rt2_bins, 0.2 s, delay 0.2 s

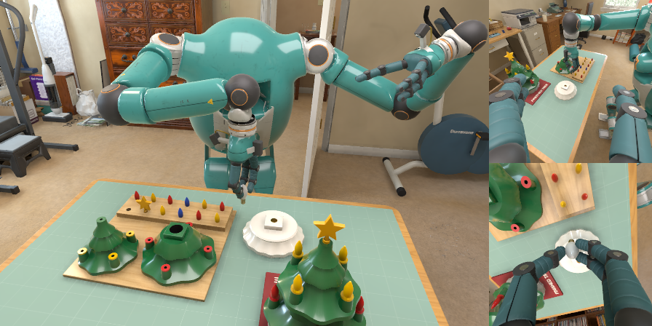R 493 -30 135, -1 1 -100, -86 51 2, 13, tips 0 -15 146, 12 15 147, -12 14 147. L 428 290 365, 19 -89 -41, -98 -19 -4, 126, tips 0 75 145, 12 -74 147, -12 -74 147. Base. Camera 1129 -82 553, -87 8 -48, 8 100 1

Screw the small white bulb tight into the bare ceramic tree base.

0 134 150 128 127 130 133 255 128 128 128 128 128 128 128 128 128 128 128 128 128 128 128 0 128 128 128 128 128 128 128 128 128 128 128 128
